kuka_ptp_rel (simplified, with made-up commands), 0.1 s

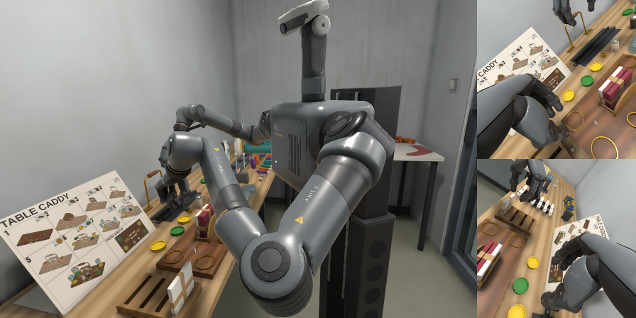R joints -11 68 29 130 94 -81 -16, 439 -347 275, 0 0 -100, 71 71 0, 50, tips 17 14 124, 27 80 125, 6 81 125, -16 80 121. L joints 49 36 -50 128 53 -80 38, 442 -68 231, -13 -5 -99, -64 76 4, 24, tips 17 -26 124, 25 -68 124, 6 -67 124, -13 -40 67. Torso joints 684. Base. Camera 419 607 545, -23 -94 -27, -97 25 -6

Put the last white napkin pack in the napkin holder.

R: GRIP(50.2)
L: PTP_REL {A1 -2.92, A2 2.72, A3 1.65, A4 0.25, A5 -0.54, A6 3.21, A7 -2.85}
L: GRIP(24.6)
